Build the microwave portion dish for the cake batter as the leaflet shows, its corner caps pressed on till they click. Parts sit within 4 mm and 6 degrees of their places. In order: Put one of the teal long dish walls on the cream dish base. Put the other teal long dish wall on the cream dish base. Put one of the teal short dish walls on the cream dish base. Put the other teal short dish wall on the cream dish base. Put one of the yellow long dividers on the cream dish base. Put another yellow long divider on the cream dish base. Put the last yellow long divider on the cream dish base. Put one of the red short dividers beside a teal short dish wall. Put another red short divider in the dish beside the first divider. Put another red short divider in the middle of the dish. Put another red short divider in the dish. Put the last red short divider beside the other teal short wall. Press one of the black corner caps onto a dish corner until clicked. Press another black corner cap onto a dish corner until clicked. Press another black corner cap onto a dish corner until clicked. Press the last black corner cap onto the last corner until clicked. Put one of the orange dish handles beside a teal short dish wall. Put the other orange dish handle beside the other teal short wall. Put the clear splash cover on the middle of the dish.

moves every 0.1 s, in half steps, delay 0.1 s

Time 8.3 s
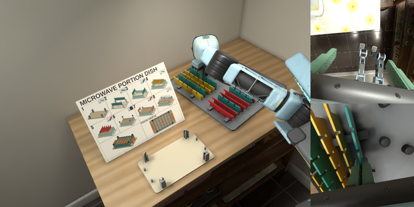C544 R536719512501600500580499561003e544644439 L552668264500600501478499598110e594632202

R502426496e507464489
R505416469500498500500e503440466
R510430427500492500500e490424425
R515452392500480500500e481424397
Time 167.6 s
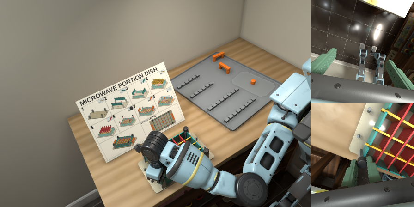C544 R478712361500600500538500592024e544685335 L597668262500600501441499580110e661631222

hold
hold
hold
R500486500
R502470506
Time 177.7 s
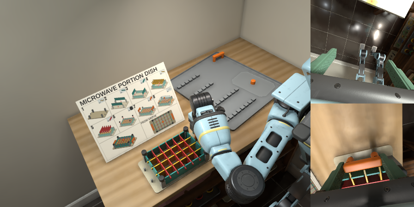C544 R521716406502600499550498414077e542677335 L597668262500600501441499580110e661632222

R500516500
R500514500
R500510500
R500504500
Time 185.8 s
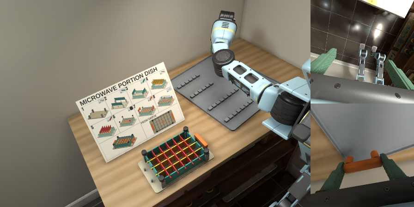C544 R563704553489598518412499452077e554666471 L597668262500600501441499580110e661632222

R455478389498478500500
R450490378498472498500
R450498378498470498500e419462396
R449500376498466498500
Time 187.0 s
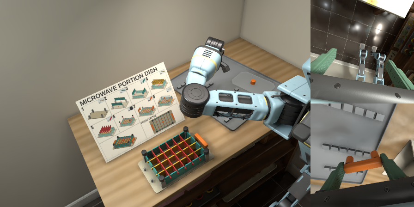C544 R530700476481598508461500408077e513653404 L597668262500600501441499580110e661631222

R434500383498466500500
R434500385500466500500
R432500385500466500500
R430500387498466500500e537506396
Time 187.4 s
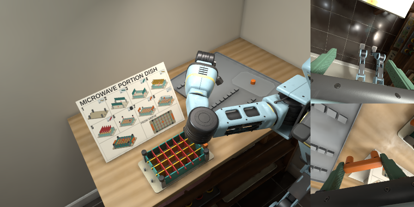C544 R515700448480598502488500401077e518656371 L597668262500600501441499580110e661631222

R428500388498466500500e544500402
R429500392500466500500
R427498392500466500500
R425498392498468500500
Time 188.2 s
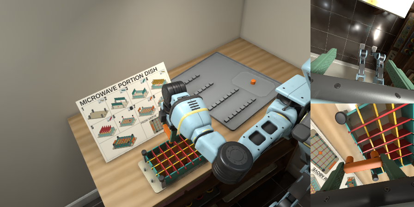C544 R484701403482598493535499406077e533659343 L597668262500600501441499580110e661632222

R425498394498476500500e519494482
R429498400500482500500
R436500413500490502500
R450508432
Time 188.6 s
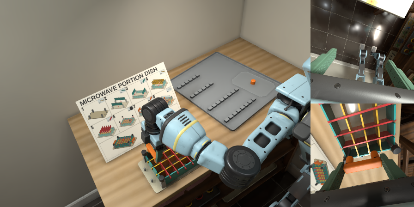C544 R469701381484598490550499413077e537659339 L597668262499600501440499580110e661631222

R471512462
R487514485
R496508498
hold
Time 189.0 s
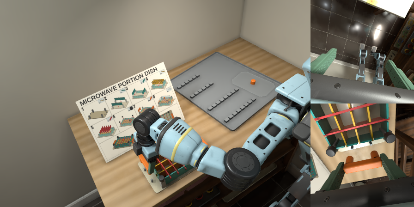C544 R463703373483598489550499413077e537661339 L597668262500600501441499580110e661631222

hold
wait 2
R498508498
R498520496502498500500
R498536496
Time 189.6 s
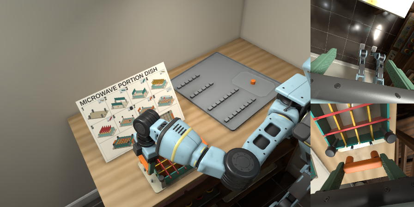C544 R463705373483598490550500414077e537662339 L597668262500600501441499580110e661631222

R500546498
R500542500
R500532500
R500522502
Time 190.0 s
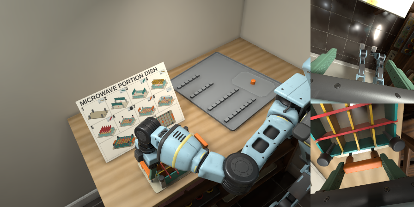C544 R463713372483598490551500414077e538666338 L597668262500600501441499580110e661631222

R500518502
R500516500e498500500
R500516500
R500516500
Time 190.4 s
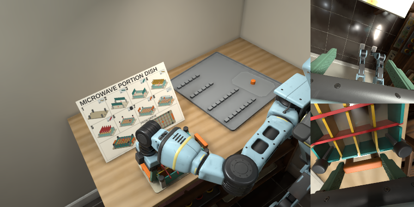C544 R463717373483598490551500414077e538668338 L597668262500600501441499580110e661631222

R500516500
R500514500
R500510500
hold
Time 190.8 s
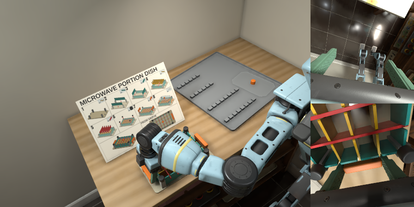C544 R463720373483598490551500414077e538670338 L597668262500600501441499580110e661631222

hold
R500500500
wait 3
R500500500500500500513
hold
hold
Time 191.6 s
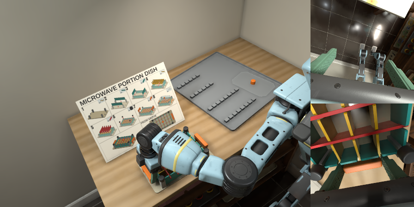C544 R463720373483598490551500414086e538670338 L597668262500600501441499580110e661631222

hold
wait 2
R500486500
R500468500
R502438502
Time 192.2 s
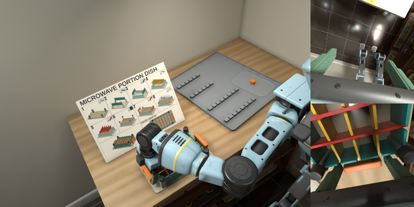C544 R463719373483598490551500414090e538669338 L597668262500600501441499580110e661632222

R511418511500500500460
R544436544500500500460
R577470576500500498460e511480491
R592492591502500496468e506488496
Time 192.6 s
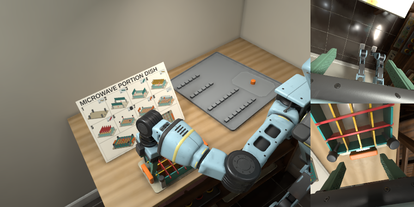C544 R467705377483598490551500414069e538663338 L597668262500600501441499580110e661631222

R596498596
R598502596502502496500
R596502596504502496500
R596502596503502494500e472494528
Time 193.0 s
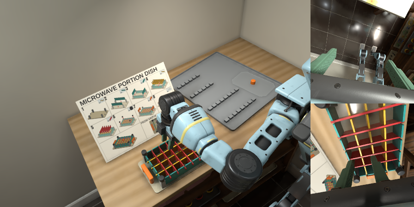C544 R487704397484598491550500413037e538661338 L597668262500600501441499580110e661632222

R597504598503502494500e463490541
R599502598503502494500e462464551
R599502598503500494500e459452560
R598502596503500494500e456464572
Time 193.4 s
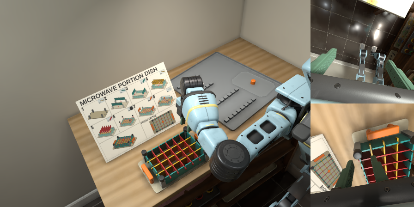C544 R508704418487599493549500413037e531657347 L597668262500600501441499580110e661631222

R598504596503502494500
R598502596503502494500
R600502596503502494500
R600500594
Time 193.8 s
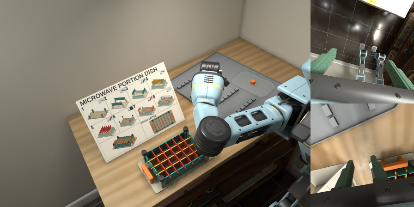C544 R529704438491599495548500412037e521651365 L597668262500600501441499580110e661632222

R602500592504502496500
R604502590503502494500
R604502590503502494500
R604500588503500494500
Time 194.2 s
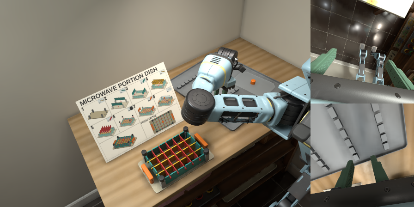C544 R551704458493600497547500412037e515647394 L597668262500600501441499580110e661632222

R606500587503500494500
R606500585503502494500
R608502585
R605506583502502496500
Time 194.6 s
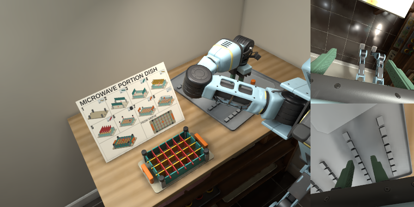C544 R574704477497600498546500411037e519647425 L597668262500600501441499580110e661632222

R601514582504500496500
R588530571
R571544556502500498500
R539544533
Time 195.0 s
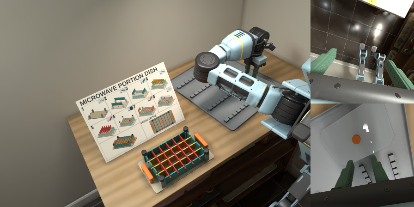C544 R597709495499600499546500411037e535655455 L597668262500600501441499580110e661632222

R513536515
R500520502
hold
hold
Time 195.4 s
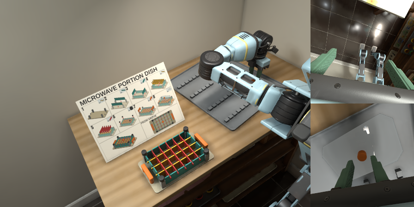C544 R601715498500600499546500411037e537656457 L597668262500600501440499580110e661632222

hold
hold
R500510502
R500522502502502498500
R502530502
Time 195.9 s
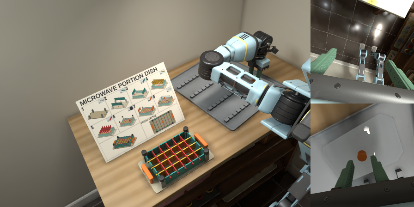C544 R601716498500600500545500411037e536656456 L597668262500600501441499580110e661632222

R500534500
R500530500
R500518500
R500510500
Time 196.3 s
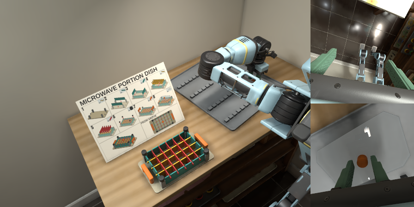C544 R601722498501600500545500411037e537657457 L597668262500600501441499580110e661632222

R500506500
hold
hold
R500500500500500500462
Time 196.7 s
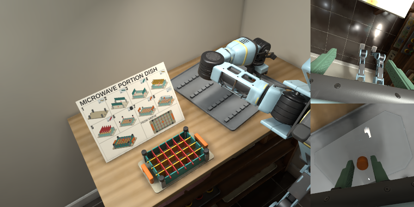C544 R601724498501600500545500411037e537657457 L597668262500600501441499580110e661632222

hold
hold
hold
hold
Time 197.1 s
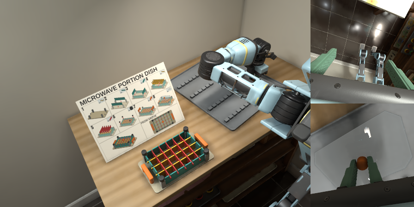C544 R601724498501600500545500411023e537657457 L597668262500600501441499580110e661632222

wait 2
Re498512500
hold
Re500516502
R500494500
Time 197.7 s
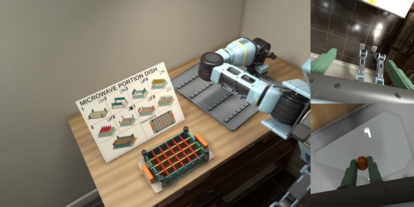C544 R601724498501600500545500411023e536658457 L597668262500600501441499580110e661632222

R500480500
R496458496
R489430491
R470420474500496500500
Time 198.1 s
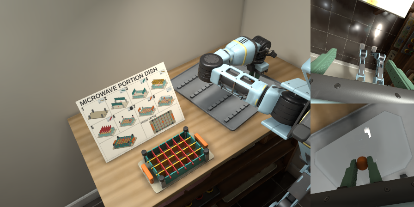C544 R601720498501600500545500411023e536659456 L597668262500600501441499580110e661632222

R440430449500488500500
R416448429500480500500
R405466420498470500500e432482387
R403482418498464500500e439490377
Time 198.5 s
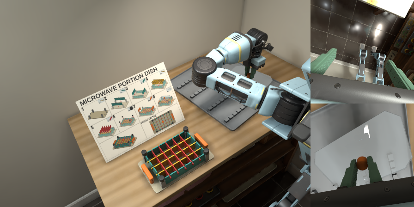C544 R589705488501600501552501415023e526655443 L597668262500600501441499580110e661632222

R401492416498462500500
R401498416498462500500
R400500412498462500500
R404498414500462500500
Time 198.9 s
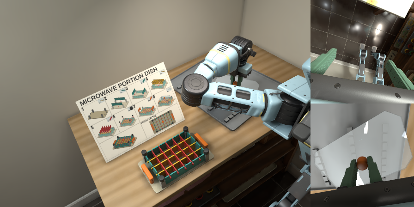C544 R568702470501600501574500432023e515654414 L597668262500600501441499580110e661631222

R404498412498460502500
R406500412498462502500
R406500408498462500500
R408498407500462500500
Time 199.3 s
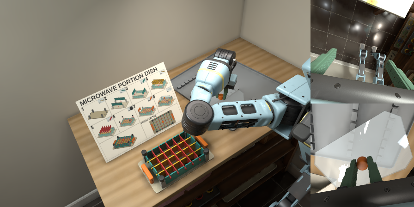C544 R547702451501600500590500456023e514656382 L597668262500600501441499580110e661631222

R410498407500462500500
R412500405498462500500e561484389
R414500405498462500500e564476404
R414496403500460502500
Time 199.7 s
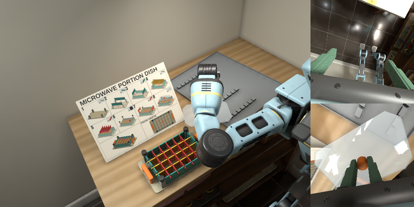C544 R528703431502600500599498483023e525658354 L597668262500600501441499580110e661632222

R413498401500460502500
R416498403498464500500
R416498405498468500500
R420498406500474502500e528532472
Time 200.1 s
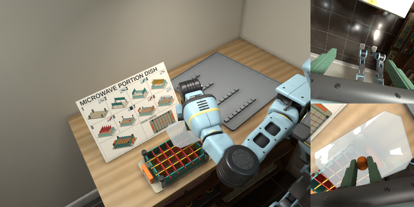C544 R509702409501600500599499512023e537659339 L597668262500600501441499580110e661631222

R429500416500484502500e513556485
R444506436498492500500e504548496
R465512463e498532502
R483514485e498522502
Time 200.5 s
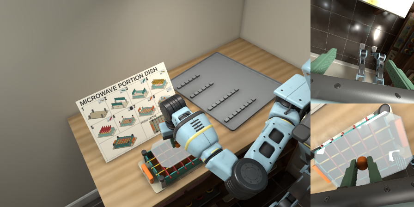C544 R494703391501600501597498526023e541668335 L597668262500600501441499580110e661631222

hold
hold
hold
hold
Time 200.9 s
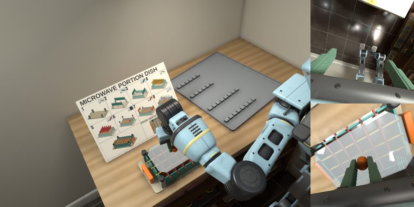C544 R492705389501600500597499526023e541671335 L597668262500600501441499580110e661632222

R500500500
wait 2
R500504502502500502500
R498512502504500502500
R500520502
